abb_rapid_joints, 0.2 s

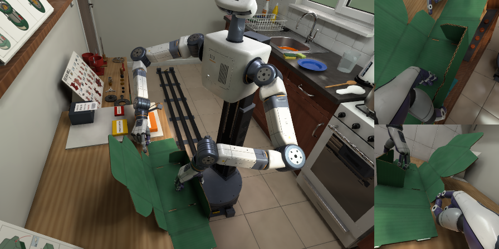R joints 63 49 -98 104 37 -10 52, 511 -61 862, 4 46 -89, 75 58 33, 0, tips 33 78 95, 29 110 121, 5 40 64, -10 37 58, -22 37 54. L joints 34 48 -37 105 63 -84 -16, 488 258 883, -19 25 -95, -58 75 32, 64, tips 13 -16 123, 22 -97 127, 3 -93 125, -12 -100 122, -28 -103 103. Torso joints 731. Base. Camera 886 635 1654, -52 -57 -64, -77 64 5
T_ROB_R: MoveAbsJ [63.0,49.4,-97.7,104.5,36.5,-9.9,52.1], vmax, fine, tool0;
T_ROB_R: g_MoveTo 0.0;
T_ROB_R: Set_thumb [32.8,78.0,95.0];
T_ROB_R: Set_index [28.7,109.6,121.4];
T_ROB_R: Set_middle [5.3,40.1,64.3];
T_ROB_R: Set_ring [-9.9,37.4,58.4];
T_ROB_R: Set_little [-21.7,37.5,54.4];
T_ROB_L: MoveAbsJ [33.6,48.1,-37.0,104.9,62.7,-84.1,-15.8], vmax, fine, tool0;
T_ROB_L: g_MoveTo 64.0;
T_ROB_L: Set_thumb [13.2,-16.2,123.3];
T_ROB_L: Set_index [21.7,-97.4,126.8];
T_ROB_L: Set_middle [3.2,-93.0,125.3];
T_ROB_L: Set_ring [-12.4,-100.4,121.5];
T_ROB_L: Set_little [-27.9,-103.0,103.0];
Set_torso [731.0];
Set_base [0.0,0.0,0.0];

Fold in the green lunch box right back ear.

T_ROB_R: MoveAbsJ [67.7,47.1,-101.8,100.9,44.6,-10.3,55.0], vmax, fine, tool0;
T_ROB_R: Set_thumb [32.9,78.8,94.6];
T_ROB_R: Set_index [28.6,109.6,121.5];
T_ROB_R: Set_middle [5.3,40.1,64.2];
T_ROB_R: Set_ring [-9.9,37.7,58.4];
T_ROB_R: Set_little [-22.0,37.7,54.5];
T_ROB_L: MoveAbsJ [34.1,47.4,-38.1,103.7,62.0,-84.9,-16.1], vmax, fine, tool0;
T_ROB_L: g_MoveTo 67.1;
T_ROB_L: Set_thumb [13.0,-16.5,123.2];
T_ROB_L: Set_index [21.5,-104.4,124.8];
T_ROB_L: Set_middle [3.2,-92.8,125.2];
T_ROB_L: Set_ring [-12.5,-100.9,121.6];
T_ROB_L: Set_little [-28.1,-104.0,101.8];
